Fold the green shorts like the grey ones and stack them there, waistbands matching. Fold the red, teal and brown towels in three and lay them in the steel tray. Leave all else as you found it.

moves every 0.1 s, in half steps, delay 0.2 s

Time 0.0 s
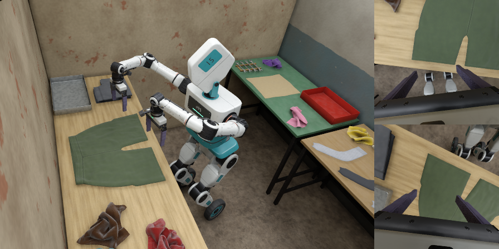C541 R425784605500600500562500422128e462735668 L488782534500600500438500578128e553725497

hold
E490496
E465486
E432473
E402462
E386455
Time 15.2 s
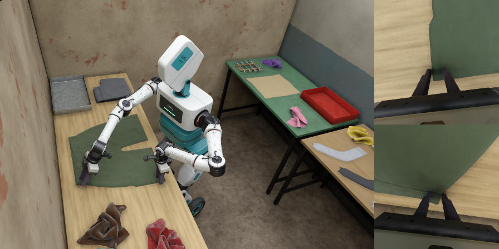C541 R393832486461591484539501408036e440759568 L499833500499600500461499592036e567754467

R499506502 L501504503
R498504506500500500492 L498504506498500499490
R497506508 L497504508500500500500
R496506507500500500492 L497504508500500500494
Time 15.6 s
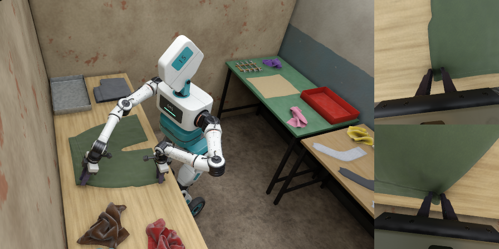C541 R393832486461591483539500408028e439759569 L499833500500600500461500592028e566754467

R496506509 L499504509
R496506509501500498494 L499504509501500498493
R495506511501500498494 L496504509501500498493
R493506510 L496504509
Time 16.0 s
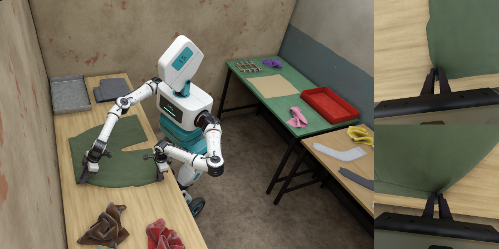C541 R393832487460590483539500408012e436757571 L499833501500600500461500592013e565754467

R493506510 L496504509
R496506509 L496504509
R496506507 L498504506
R497506505
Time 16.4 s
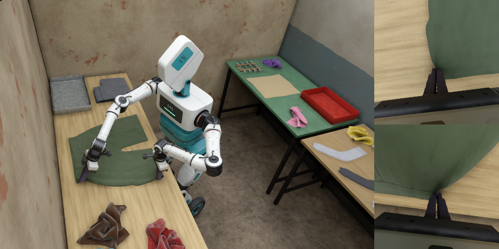C541 R392832489461591483539500408005e434756572 L498833503500600500460500592003e563754467

hold
hold
hold
R499500502 L501494503
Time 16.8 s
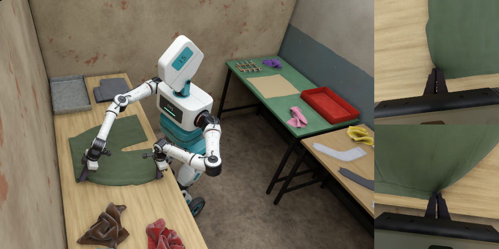C541 R391832490461591483539500408005e433756573 L498833504500600500460500592003e562754467

R498492503 L499482504e496484502
R498480503 L496464507
R497468505 L495450511500500500495
R497462508 L493442514
R496462509e492466512 L490440518
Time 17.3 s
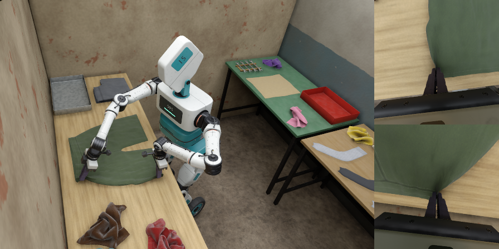C541 R391830490461591484539500408005e432755574 L497829505500600500461500592003e562752467

R494464513 L489438524
R494464515 L488440525
R492466519 L485442529
R492466519 L486444531
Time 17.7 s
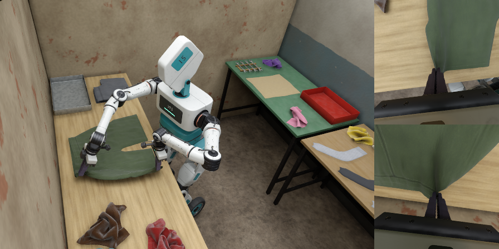C541 R390822492461591484539500408005e430748576 L495816509500600500461500592002e558745468

R491468520 L485446533
R490472522 L482448536e467462516
R488476528 L482450541
R487476530499500497500 L480452544
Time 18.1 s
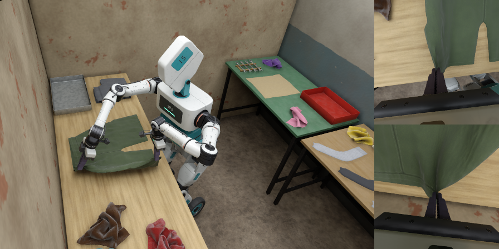C541 R389814497461591484539500408005e427743581 L492803515500600500460500592002e552739470

R486478531 L479456546
R485480533499498497500 L477460548501500498500
R485482536498498496500 L478462550
R483482539499500494500 L477464552501500498500
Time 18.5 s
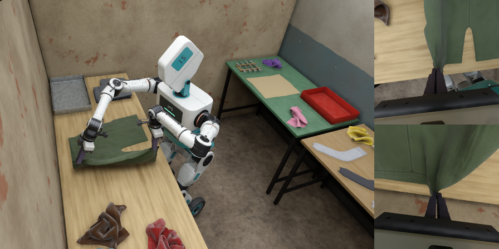C541 R386809503462591483539499408005e422738588 L488792525500600500460500592002e543731475

R482484541499500494500 L477466552
R482486541497500493500 L477468552501500498500
R482486544497500493500 L476470554502500497500e459472540
R480488547499498494500 L473474557
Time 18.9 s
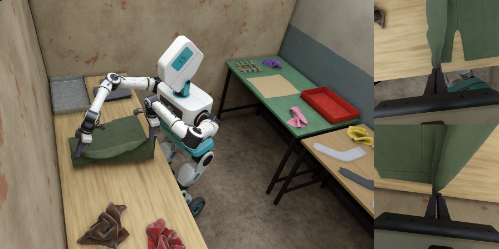C541 R382805512466592482540497408005e417735598 L483784536502600500461500592002e533725482

R478492550497498493500 L472480559501500498500
R477494552496500492500 L472488559502500497500
R477500555496500492500 L471496557502500497500
R476508556496498492500 L471502557502500497500
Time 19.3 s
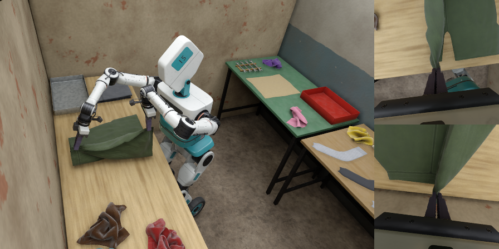C541 R379803521470593480541494409005e413734610 L478779547504600501461501592002e523719492

R475518558496498492500 L470508555502500497500
R476524556494498491500 L471514550503500495500
R477530552494498491500 L472520544503500495500
R479534549494498491500 L476526539502500497500e472510534
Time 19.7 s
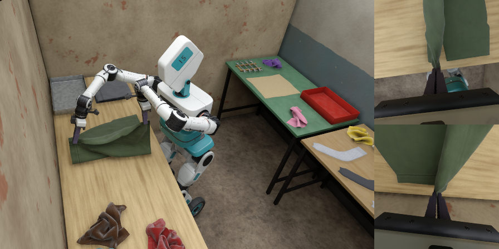C541 R373804535476594475541487410005e409737623 L470778562508600502461501592002e513719502

R482534544494498491500 L478528533502500497500e475510529
R484530538495498494500 L482526526502500497500e477514523
R488526528496498495500 L485522519e484512516
R492518519498500496500 L489518512501500498500
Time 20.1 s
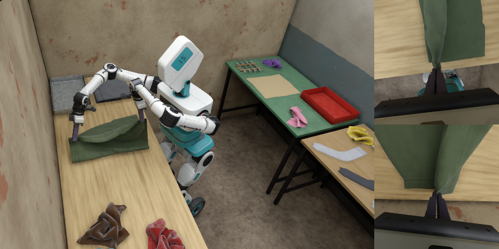C541 R368811545483594470541479411005e407742635 L465784570511599504461501592002e505722510

R494508508
hold
hold
hold
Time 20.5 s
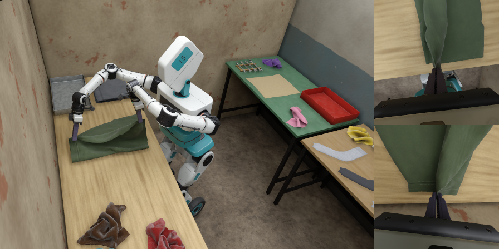C541 R366815550486594468541476412005e407745640 L463788573513599505461501592002e503724513

hold
hold
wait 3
R499502504498500499500 L499502502
R497506508497498498500 L498504503
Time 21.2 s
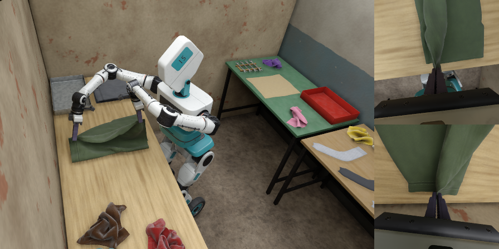C541 R366815550486594468541476412005e407745639 L463787573513599505461500592002e503724513

R494510513495498497500 L498508503
R490514518493500496500 L498510503
R490518522492500494500 L497510505
R490522525493498493500 L494512508
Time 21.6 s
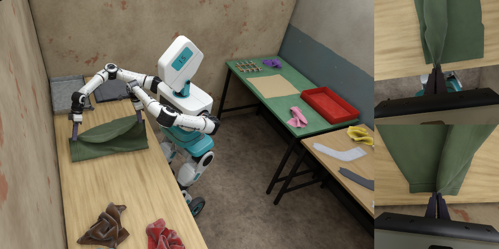C541 R365817552488593466541473413005e407746642 L462789574513599505461500592002e502724513

R490522525493498493500 L493514507
R489524524492498494500 L494516505
R490526522492498494500 L494516508
R491528520492498494500 L494516508
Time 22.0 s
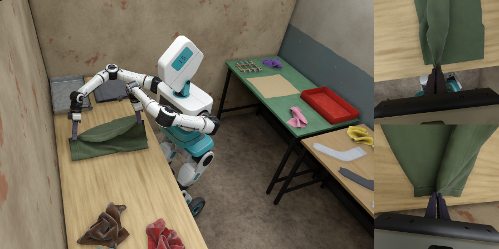C541 R363822557493591460540466415005e407750647 L461792575513599505461500592002e501726514

R492524519493500496500 L496516507
R493520514495500497500 L494512505
R495516511497500498500e501504506 L495508504
R497512508498500499500e501500503 L498506503
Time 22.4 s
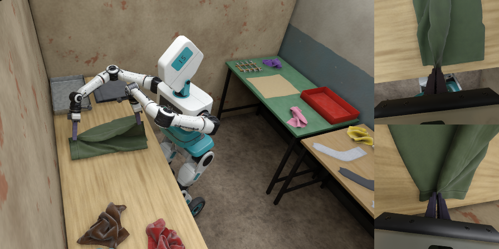C541 R361827561497589455540460418005e407755651 L460795577513599505461501592002e499728516

R498506503
L500502500
R500500500
L500500500
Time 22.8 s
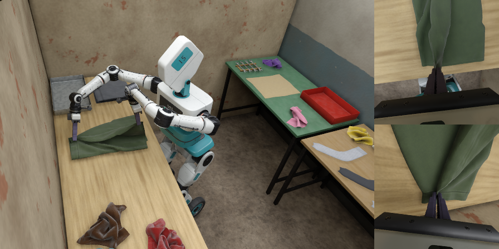C541 R360829563498589454540458418005e408755652 L459796577513599505461500592002e499728516

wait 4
R499500502 L500504500
R498502503 L499508502
R497504505 L499514504
R496504507 L498518506
R496504507 L499518504
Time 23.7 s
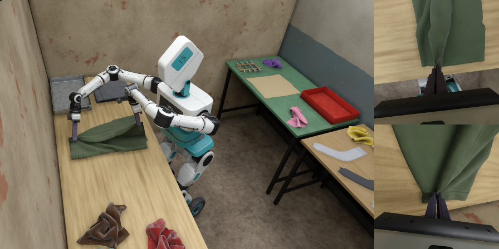C541 R360829563498589454540458418005e408755652 L459797578513599505461500592002e499729516

R497504508 L499518504
L499514504
R498502503 L499510504
hold
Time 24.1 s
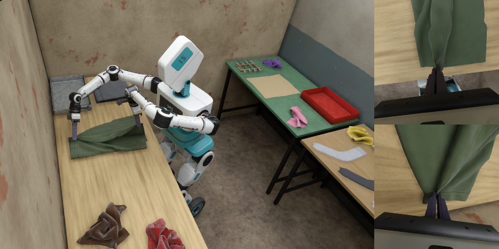C541 R360830564498589454540458418005e408756653 L459801579513599505461500592002e498731517

R499502502
R499502502500500500500
hold
R500500500500500500515 L500500500
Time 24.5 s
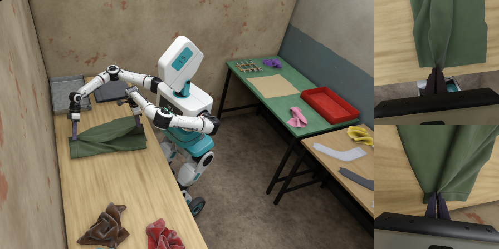C541 R359830565498589454540458418005e408756653 L459803579513599505461500592002e497731517

hold
R500500500500500500530
R499498502
R499494502500500500534
R498494503
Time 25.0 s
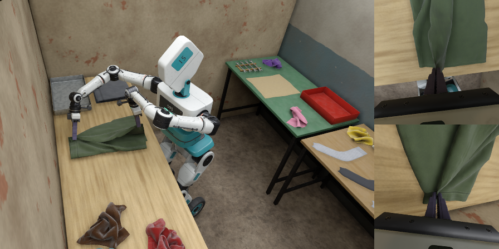C541 R359830565498588453540458418011e408756653 L459803579513599505461500592002e497731517

R496494507
R496486509502500501500
R497476515503500502503
R497464522506500502500
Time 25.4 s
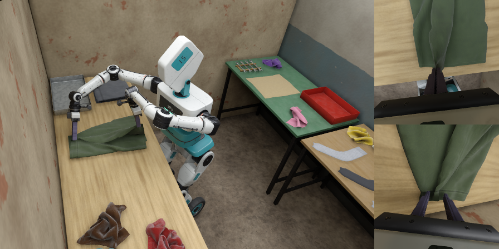C541 R359829566498588453539458418045e408756654 L459803579513599505461500592002e497731517

R499452530508500503504
R503444538514500505500
R509440547518500505500
R521442551519498503500
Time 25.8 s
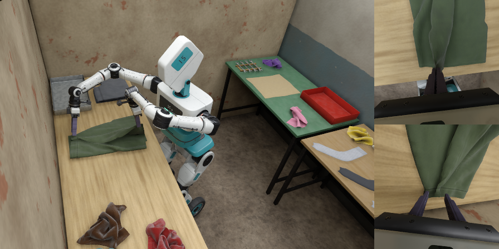C541 R358821571496590457540462417052e409753657 L459803579513599505461500592002e497731517

R533446554522494500504e511474520
R542452553524490500500e510474514
R547456551526490498500e510480514
R550460551524490497500e506484509
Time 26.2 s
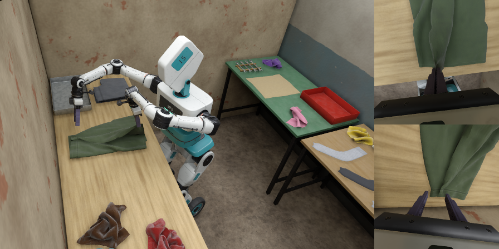C541 R363808582494595470543476413056e412748662 L459802579513599505461500592002e497731517

R552462548525488495503
R550468544523488494500
R543472539519490496500
R533480530515492496500
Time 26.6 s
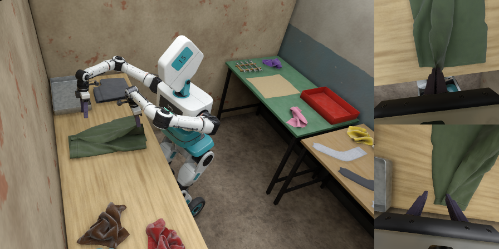C541 R374799593497599488550491414059e414744665 L459802579513599505461500592002e497731517

R521488519511496495500
R512494508
hold
R500500500500498500500
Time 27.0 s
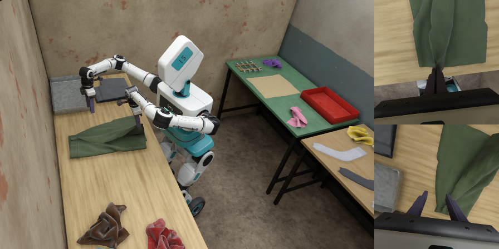C541 R381794600500600499554500416059e414743666 L459803579513599505461500592002e497731517

hold
hold
hold
hold
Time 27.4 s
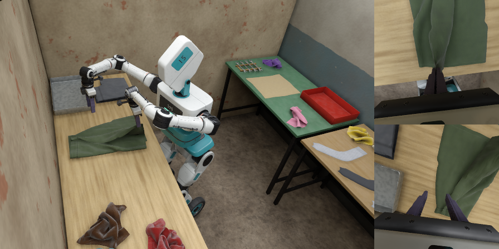C541 R381794600500600500555500416059e414743666 L459803579513599505461500592002e497731517

L501500498 B500500499
R501500503 B500500498
R501500503500502500500 B500500497
R499500504 L501500498500498500500 B500500496
R501500506 L501500496 B500500494
R501498506 L501500496 B500500493
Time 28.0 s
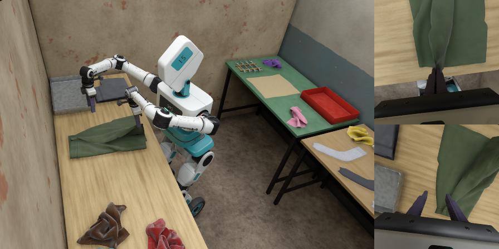C541 R381794601500600500554500416059e415743667 L459803579513599505461500592002e497731517

R500498507500502500500 L501500496500498500500 B500500492
L503500492500496500500 B500500491
R500502504 L501500491 B500500490
R501500506 L501500491500496500500 B500500489
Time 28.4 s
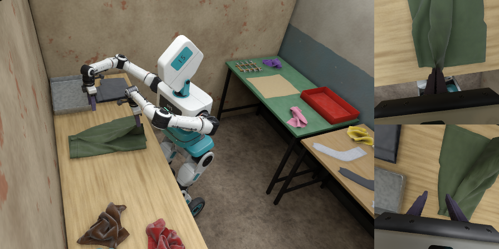C541 R382794606500600500551500414059e417743670 L459803580513599505462500592002e496731517

R500500507 L502500489500496500500 B500500488
R500500504500502500500 L505500489500496500500e508492491 B500500487
R500500504 L503500488500496500500 B500500485
R501500505 L503498488500494500500 B500500484
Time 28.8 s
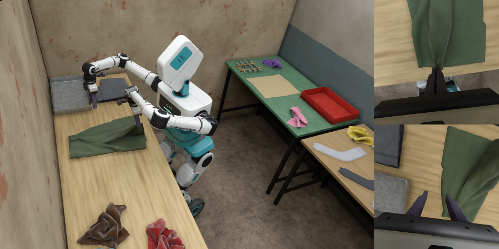C541 R382794612500600500548500412059e420744675 L459803580513599505462500593002e494731516

R502500505 L503498486500494500500 B500500484
R500500504 L504500484500494500500 B500500483
R501500503500502500500 L505500482500494500500 B500500482
R500500504 L505500482500494500500 B500500481
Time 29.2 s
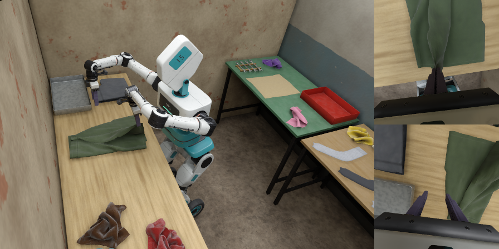C541 R383794620500600500543500410059e424744681 L459802581513599505463500593002e492730515

R500500504 L503500481500492500500 B500500480
R501500503 L502500481500492500500 B500500480
R503500503 L505500480498492499500 B500500479
L507500479498492499500 B500500478
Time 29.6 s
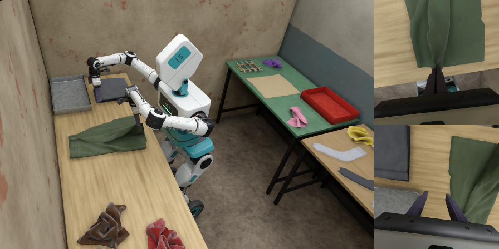C541 R385794630500600500537500407059e429745688 L459802581513599505463500593002e488730513

R501500503 L505500478500492500500 B500500478
R501500503 L504500478500492500500 B500500478
L505500476501490498500 B500500477
R501500503500502500500 L506500477501492498500 B500500476
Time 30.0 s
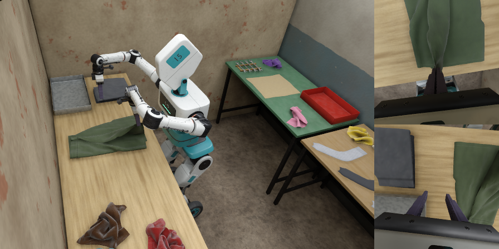C541 R388794640500600500531500405059e436745695 L459803582513599505464500593002e485729512

R501500503 L506500477500492500500 B500500476
R499500502 L506500475498490499500 B500500476
R499500502 L506500475500490500500e513490477 B500500476
L505500474500490500500 B500500476
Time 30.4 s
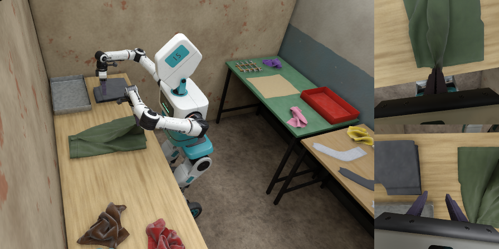C541 R391794651500600500523500403059e444745702 L459803582513599505464500593002e481729510

L506498477500490500500 B500500476
L506500475500490500500 B500500476
L506500475500492500500 B500500475
R502500500 L505500475498492500500 B500500475
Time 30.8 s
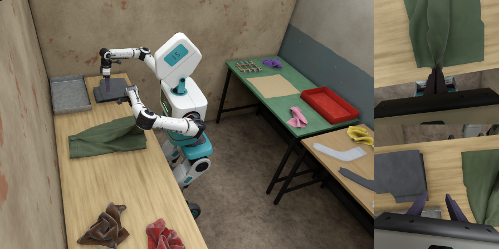C541 R396794662500600500515500401059e452745709 L459803582513599505464500593002e477728509

L504500476498490500500 B500500476
R500500500 L506500475500490500500 B500500477
R498500498 L506500475500490500500 B500500477
L505500474500490500500 B500500476
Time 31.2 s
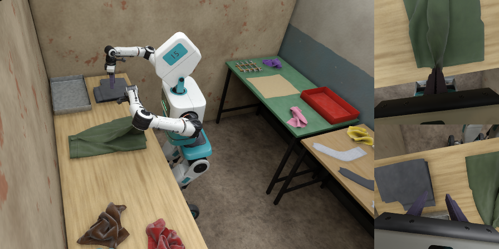C541 R401794672500600500508500400059e461745715 L458803582513599505464500593002e473727508

L506500477500490500500 B500500477
R500500500 L506500476500492500500 B500500478
R498500498 L506500476500492498500 B500500478
L505500476500492498500 B500500478
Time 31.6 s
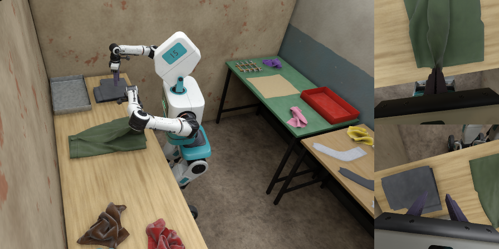C541 R407794681500600500501500400059e469745719 L458803582513599505464500593002e469727506

R498500498 L505500476498492500500 B500500479
R498500498 L504498478498490500500 B500500480
R498500496500498500500 L504500478500492500500e516490478 B500500481
R498500496 L504500478500492500500e516492478 B500500482
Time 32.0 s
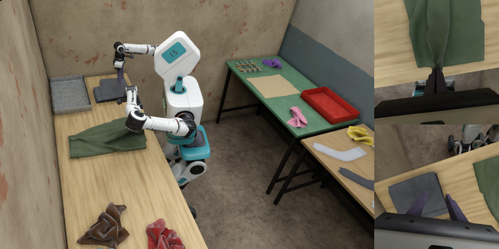C541 R413794689500600500494500400059e477745723 L458803582513599505464500593002e465727505

R498498496 L505498480500492500500 B500500483
L505500482500492500500 B500500483
R498500498 L505500484500494500500 B500500484
R498500498 L505500484500494500500 B500500485
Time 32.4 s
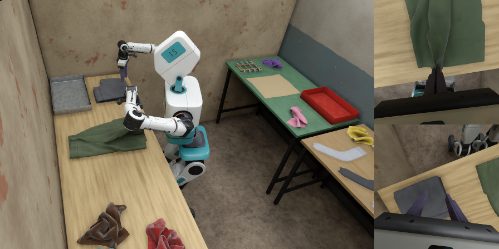C541 R418794695500600500489500401059e484745726 L459802581513599505463500593002e463726504

R496500496500498500500 L503500484500494500500 B500500486
R495500494 L502500484500494500500 B500500487
L503500486498494500500 B500500489
R498500496 L505500487500494500500 B500500490
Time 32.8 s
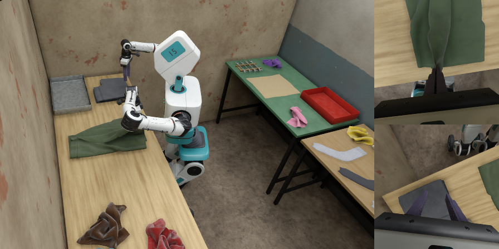C541 R422794700500600500485500401059e490744728 L459803581513599505463500593002e460726503

R496500497 L504500487500496500500 B500500490
R496500497502498500500 L502500488500496498500 B500500491
R497500496 L501500490500496498500 B500500493
R497500496 L501500492500496500500 B500500494
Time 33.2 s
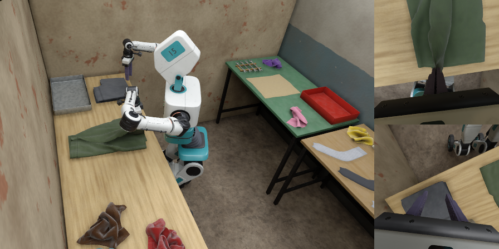C541 R424794703500600500482500402059e493744729 L459803580512599505462500593002e459726503

R495500497 L503500493 B500500495
R495500497498498500500 L503500493500498500500 B500500497
R495500497 L501500494500498500500 B500500498
R495500495 L501500496500498500500
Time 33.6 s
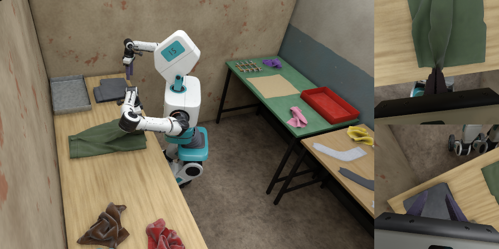C541 R426794704500600501481500402059e495743729 L459803580513599505462500592002e458727502

Re495492497
R498500498 L500498498
R498498498500498500500
hold
